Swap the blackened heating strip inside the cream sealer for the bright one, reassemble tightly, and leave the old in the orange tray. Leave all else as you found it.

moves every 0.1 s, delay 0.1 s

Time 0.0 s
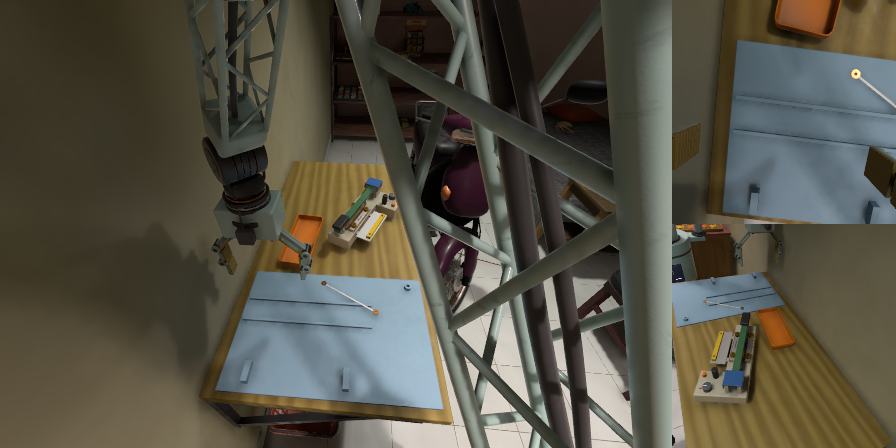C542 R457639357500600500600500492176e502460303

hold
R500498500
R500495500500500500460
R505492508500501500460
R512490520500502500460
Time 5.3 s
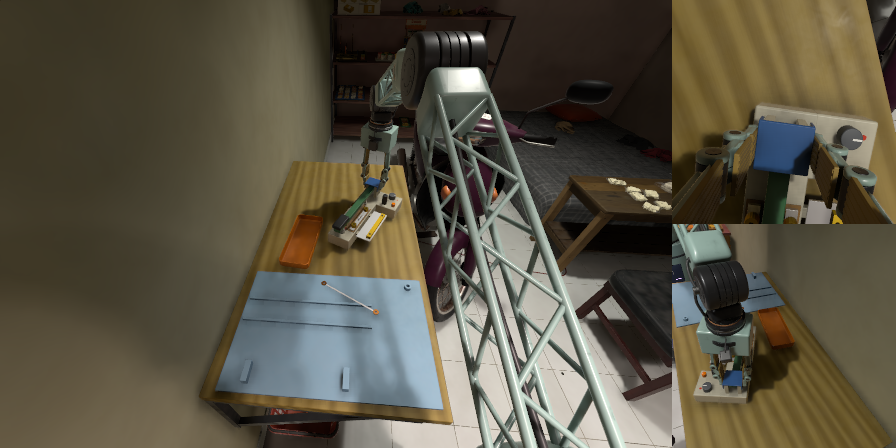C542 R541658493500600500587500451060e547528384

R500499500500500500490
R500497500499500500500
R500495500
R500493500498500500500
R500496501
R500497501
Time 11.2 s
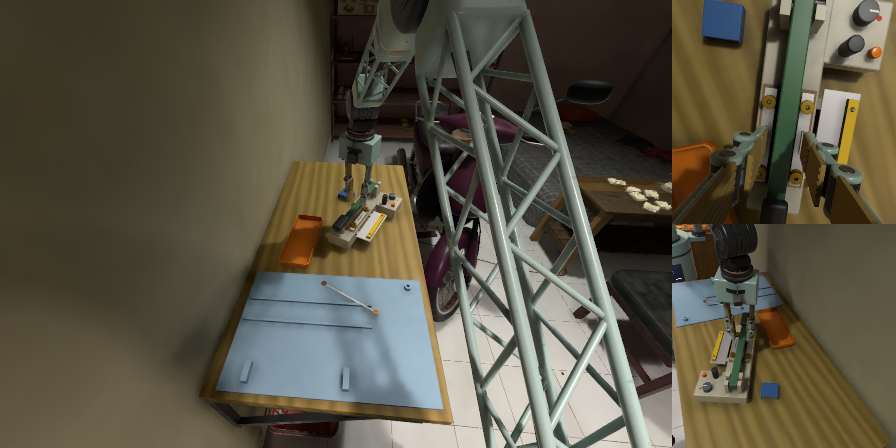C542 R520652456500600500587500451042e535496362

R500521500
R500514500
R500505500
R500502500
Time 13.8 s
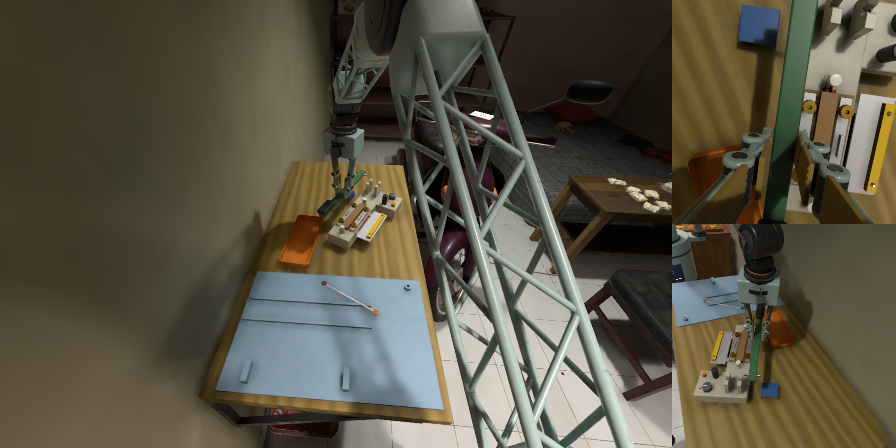C542 R504650465501600498587498451025e526505367

R453515528
R454518527
R455521526
R456524526
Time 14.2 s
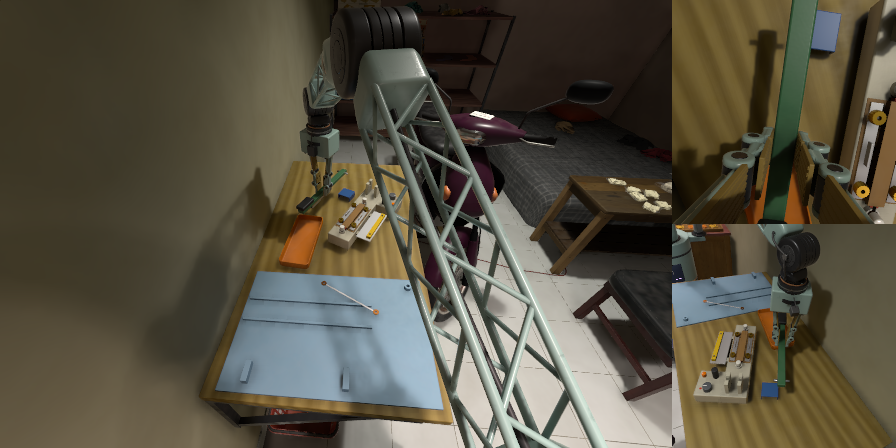C542 R484656476501600498587498451025e514522375

R459528525
R466532520
R476535514
R487529509
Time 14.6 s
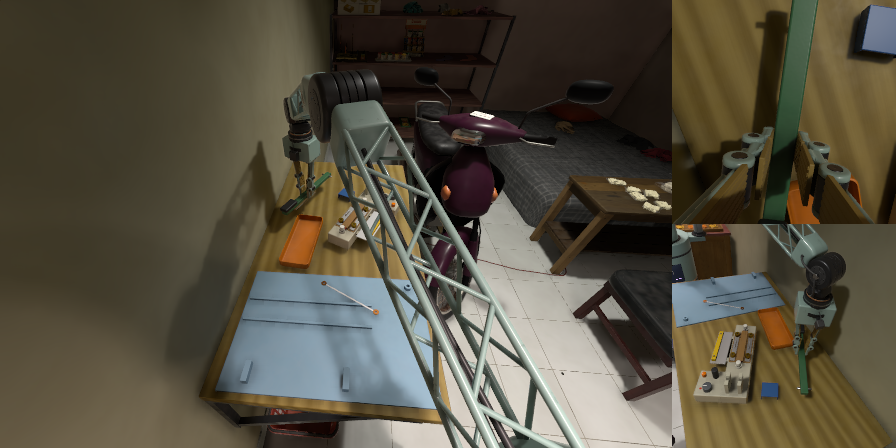C542 R467667486502600498587498451025e503545382

R496519504
R500508501
R501504500501500501517
R501503500
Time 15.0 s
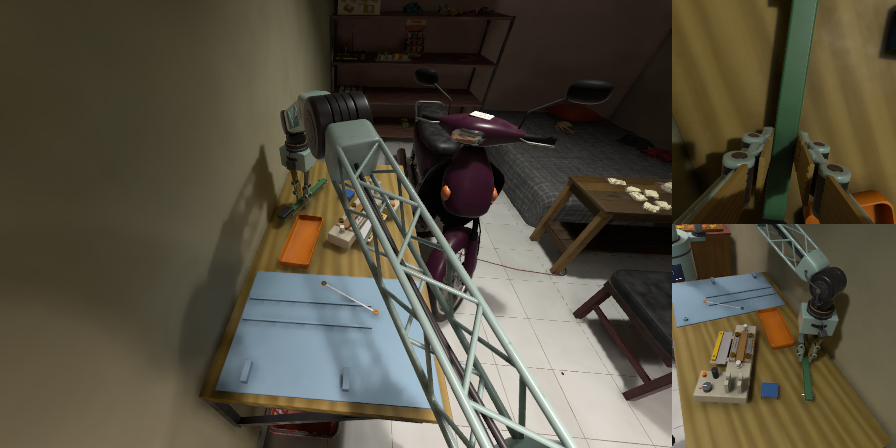C542 R463676488500600500587500451025e501552384

hold
hold
hold
hold
R500490500500501500500
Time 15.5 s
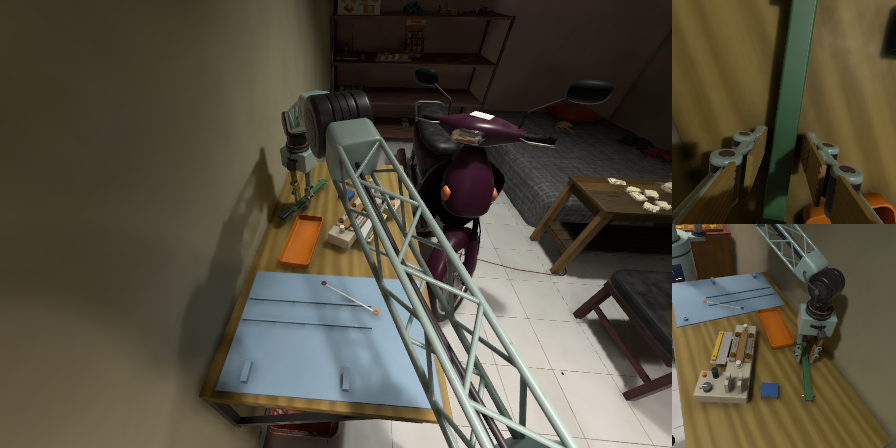C542 R463677488500600500587500451043e501552384

R501480499500503500486
R507475492500512500500
R516478485500523500500
R526480475499529500500
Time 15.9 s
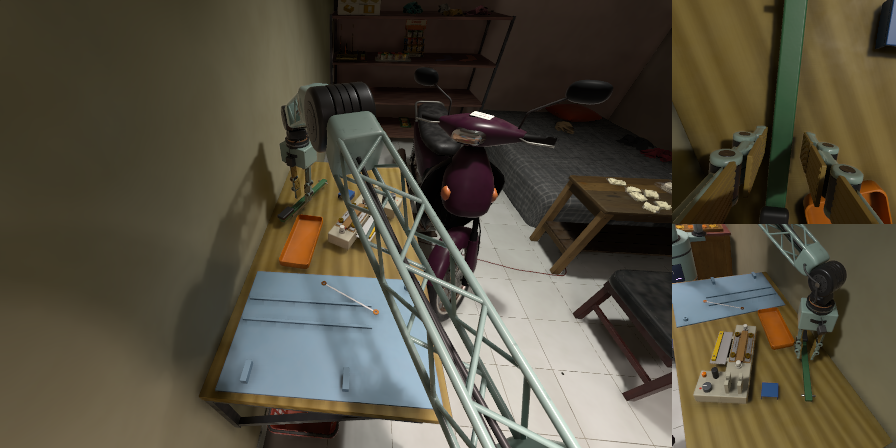C542 R464671487500600501583500444042e503546382

R534480468499532500500
R538483465499534500500
R538485463498535500500
R538487463498536500500
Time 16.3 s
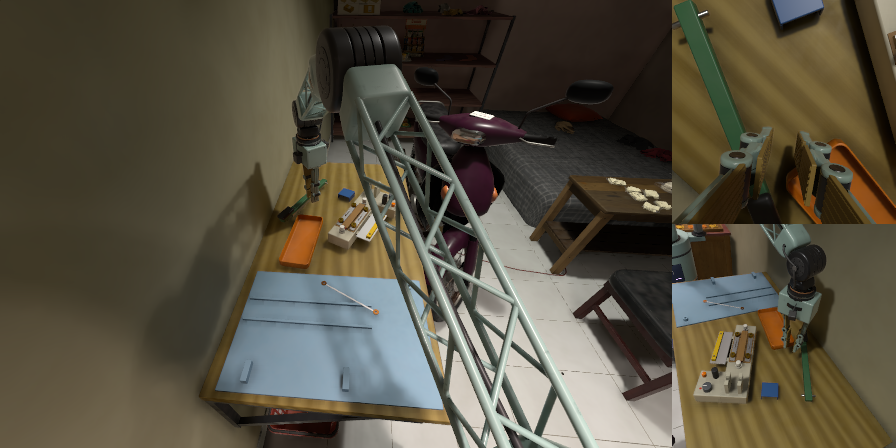C542 R477663475499600502549502413029e510523374

R539488463497537499500
R539488463497537499500
R539491464497537499500
R540492463498537499500
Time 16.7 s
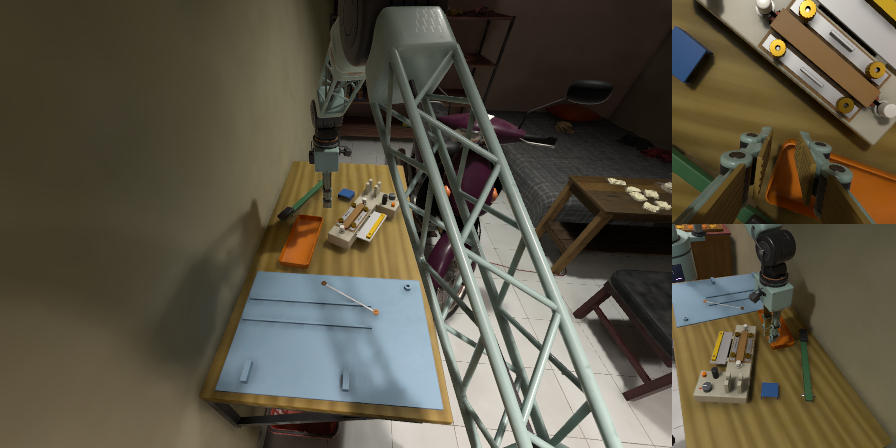C542 R494658459499600502496502400029e520504365

R539494463498536499500
R537497464497534500500
R533501469497532500500
R524505479497530499500
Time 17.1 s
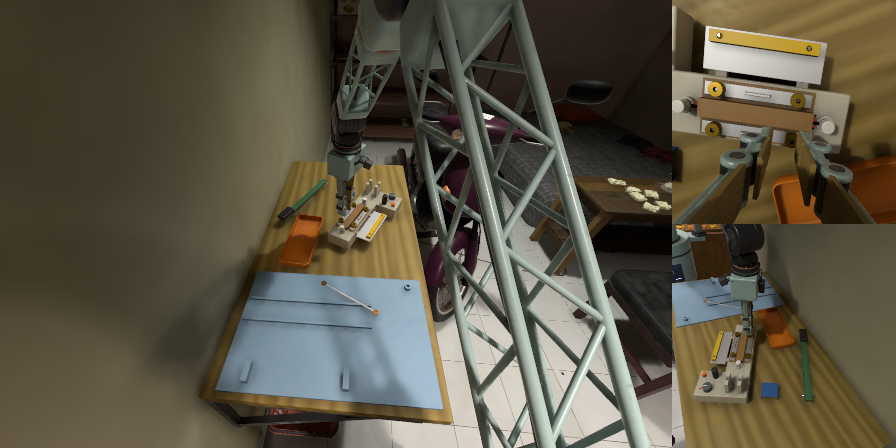C542 R510655444499600502446501416029e529491357

R513507488498527499500
R505506496498516499500
R502502499
R500500501499500499500
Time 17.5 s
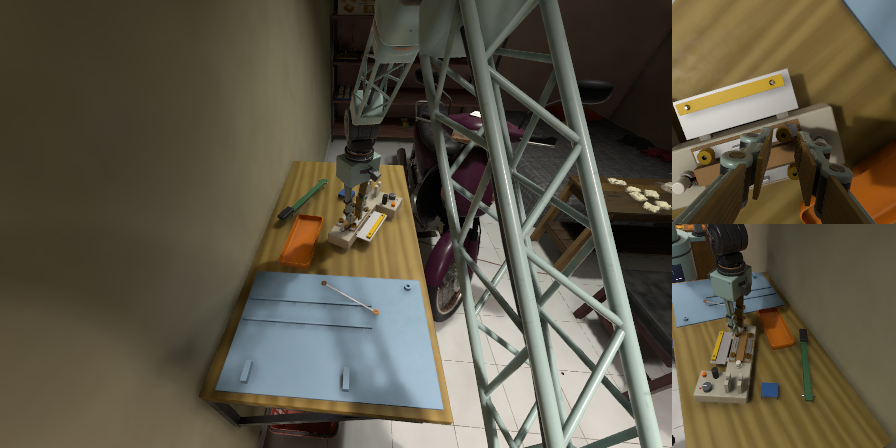C542 R517657437499600501419500442029e533489355

R500500500
hold
R500501500
R500506500
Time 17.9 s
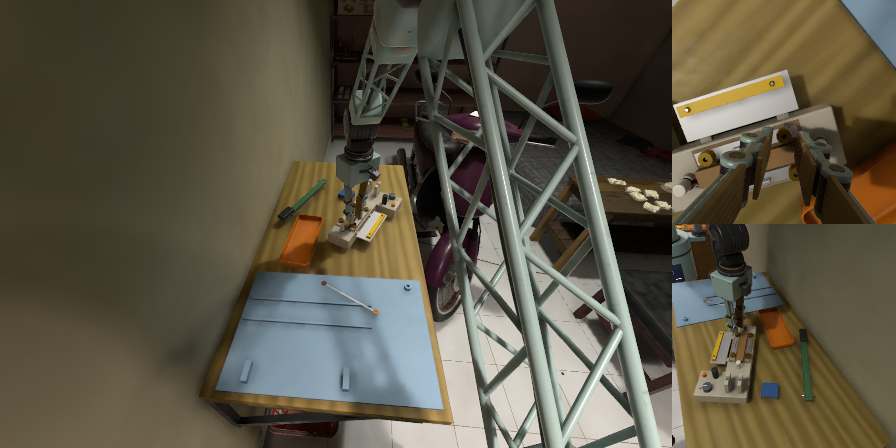C542 R517657437500600500419500442029e533489355

R500511500
R500514499
R500515499
R500511500
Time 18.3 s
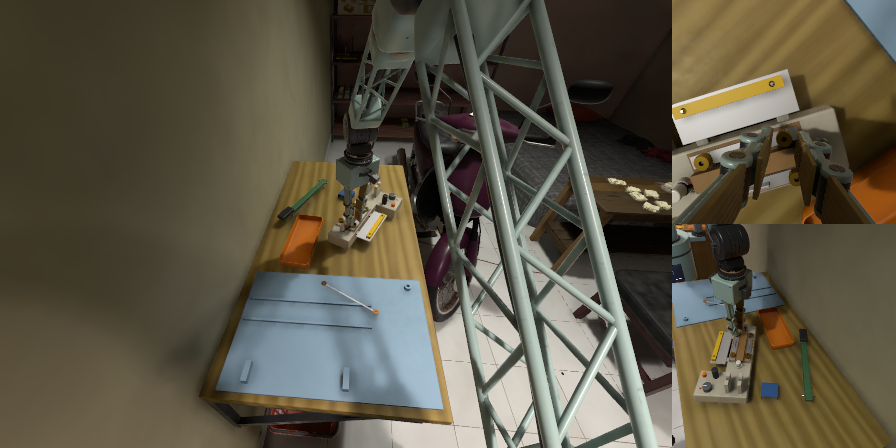C542 R517661437500600500419500442029e533491357

R500506501500500500472
R500501500
hold
hold
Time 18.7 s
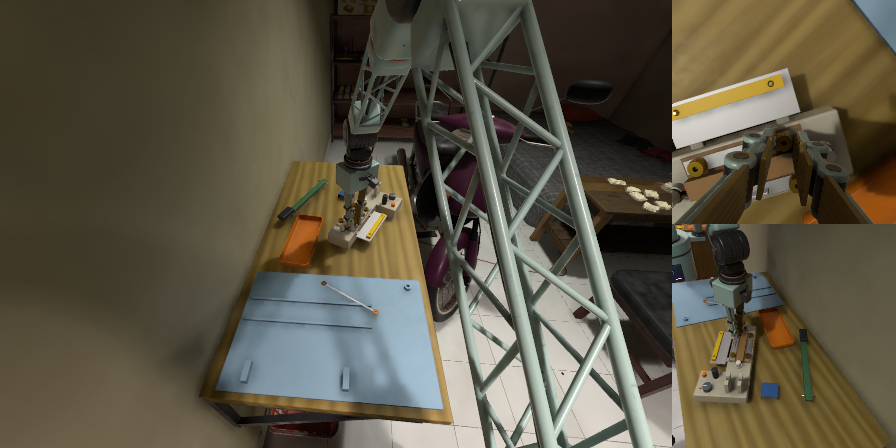C542 R517664437500600500419500442020e532493359

R500500500500498500500
R500500500500483500500
R500500500500467500500
R500500500500460500500
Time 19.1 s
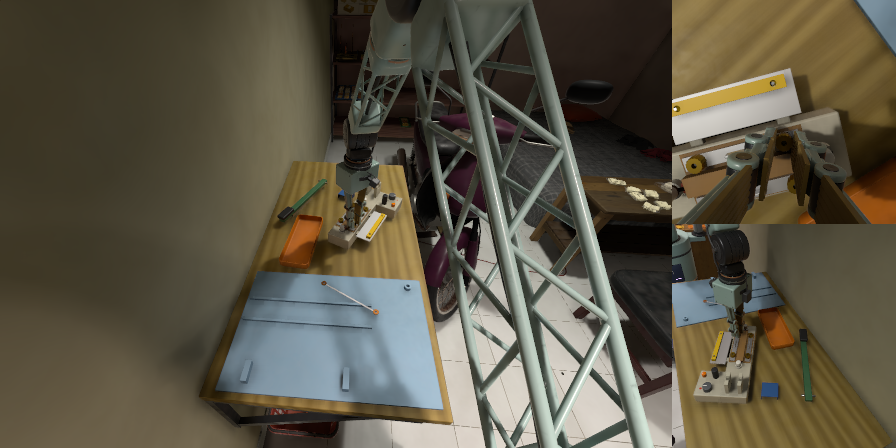C542 R517664437500600500425500434019e532493359

R500500500500459500500
R500500500500458500500
R500500500500458500500
R500500500500459500500
